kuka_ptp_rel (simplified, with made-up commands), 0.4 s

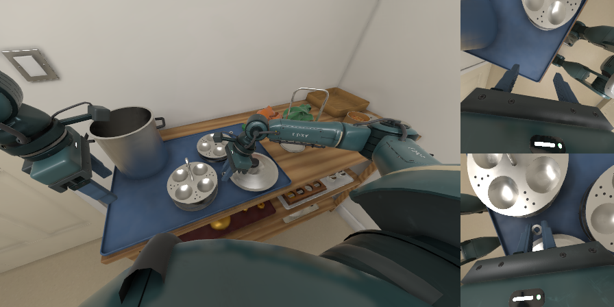R joints 64 55 -76 114 -94 64 -28, 419 -133 48, 7 46 -89, 99 -14 0, 18. L joints 87 48 -71 120 -82 98 -3, 381 150 197, 3 -14 -99, -97 -24 1, 70. Torso joints 409. Base. Camera 105 -30 479, 66 -26 -70, -37 -93 0

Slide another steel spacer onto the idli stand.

R: PTP_REL {A1 6.82, A2 0.51, A3 2.53, A4 7.59, A5 -3.71, A6 4.52, A7 24.88}
R: GRIP(0.0)
